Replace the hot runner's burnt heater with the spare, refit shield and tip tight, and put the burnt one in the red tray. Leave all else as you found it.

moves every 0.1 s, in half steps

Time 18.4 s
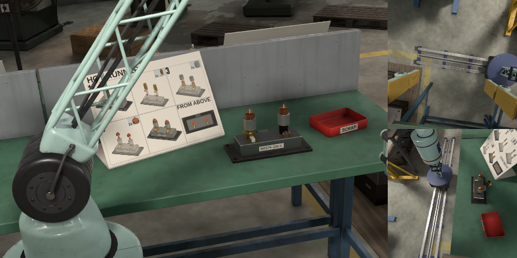C525 R613654512500600500403500478176e518499501

R500500500500500500460
R495500511500508500460
R489502528500520500460
R478502554500536500500
R468504578500554500500
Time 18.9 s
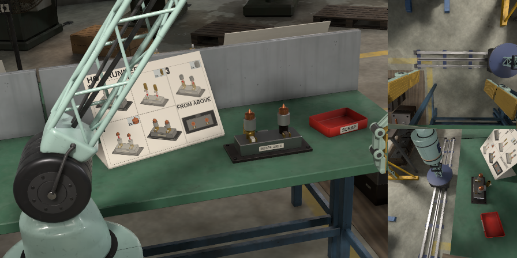C525 R610654520500600500400500498171e517499504

R463504591500564500500
R461504594500566500460
R461502594502566501460
R463502595504566502460
R463502595504564502460
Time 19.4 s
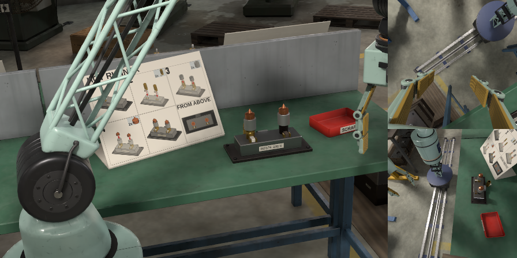C525 R599655545501600499418501557100e511497517

R463500595504564502460
R463500595502566501460
R465502596502568501472
R464502598504568502500
R465502596504566502500
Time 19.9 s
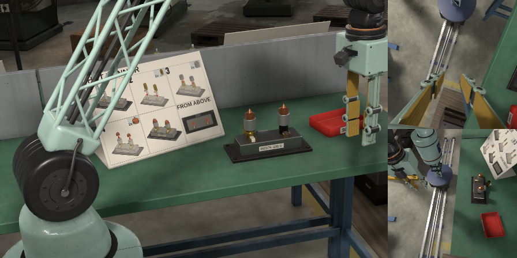C525 R589655571500600498467502594050e507497530

R464502593504566500500
R463504595504566500500
R463502595504566502500
R465502596504566502500
R465504596504568502500
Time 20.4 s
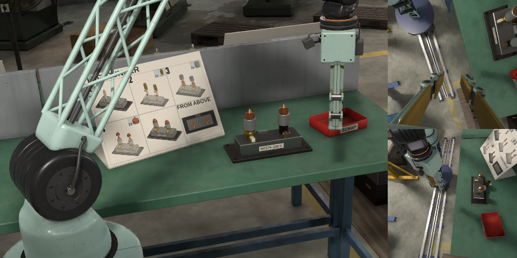C525 R580656596500600498528501596050e502499543

R463504595504568502500
R467504597504566500500
R465504596504566500500
R463504595504566502500
R465506596504568502500
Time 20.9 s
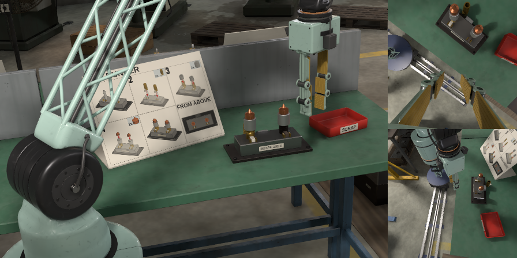C525 R570657622500600499579501561050e499503556

R467506597503568499500
R466508594503566499500
R465510596504566502500
R464510598504568500500
R463514600504570500500
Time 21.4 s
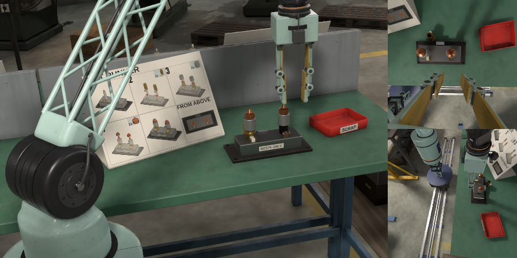C525 R560659647500600499600500501050e495510571

R463516595504568500500
R471518581504558500500
R479516563504544502500
R488512534504526502500
R497506512
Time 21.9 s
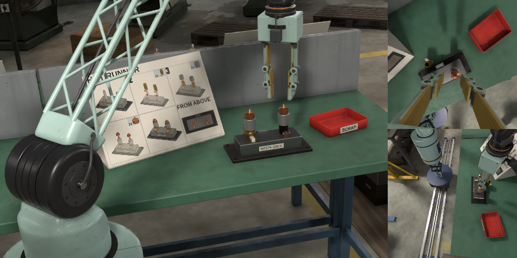C525 R554663664500600499592500461050e493518583

R499502502503502499500
hold
hold
hold
hold
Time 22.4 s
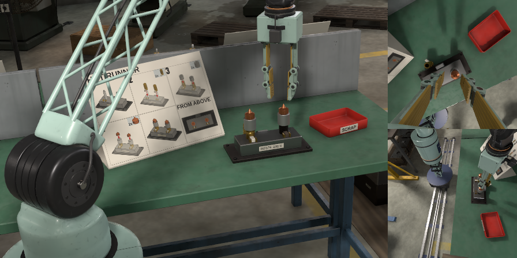C525 R554663664500600500592500461050e493518583

R507512494502500501494
R513526490
R515542491
R508550497
R503544499
